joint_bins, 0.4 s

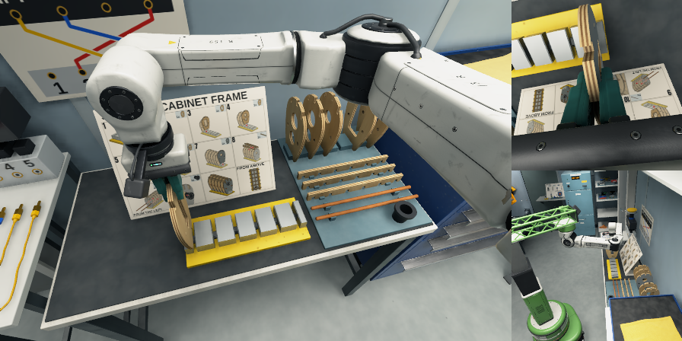R joints 42 81 -89 94 -99 91 -97, 808 63 230, 0 0 -100, 51 86 0, 13. Torso joints 445. Base. Head -44 50. Camera 498 142 626, 46 -45 -77, -69 -72 0

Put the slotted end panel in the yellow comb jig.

129 123 123 128 123 123 126 0 128 128 128 128 128 128
